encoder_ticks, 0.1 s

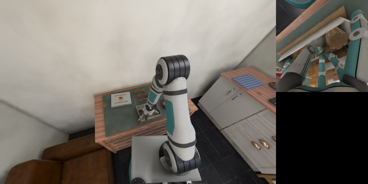R joints -12 36 134 -32 0 24, 441 80 46, 16 3 -99, 93 33 16, 6, tips 0 -7 145, 103 -35 136, 7 11 148, -8 10 149, -105 -34 135. Torso joints 838. Base. Camera 19 185 899, 64 -2 -77, -3 -100 0
1914,2459,3575,1685,2051,2324,6,0,-7,145,103,-35,136,7,11,148,-8,10,149,-105,-34,135,838,0,0,2048

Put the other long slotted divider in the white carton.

1911,2435,3584,1714,2061,2299,18,0,-16,146,107,-36,134,11,16,148,-12,15,148,-108,-35,132,838,0,0,2048
